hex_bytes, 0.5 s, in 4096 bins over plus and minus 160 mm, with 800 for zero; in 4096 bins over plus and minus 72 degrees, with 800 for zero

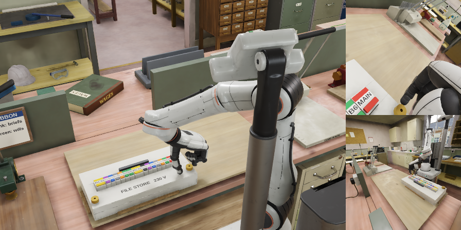R 29 902 1076, 1 100 0, 79 0 61, 28, tips 21 32 176, 21 102 178, 9 62 105, -14 57 94, -30 56 84. Base. Camera 1009, -1 53 85, 100 3 0

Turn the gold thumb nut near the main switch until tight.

71270B829800800800CB7800800800800800800800800800800800800800800800800800800
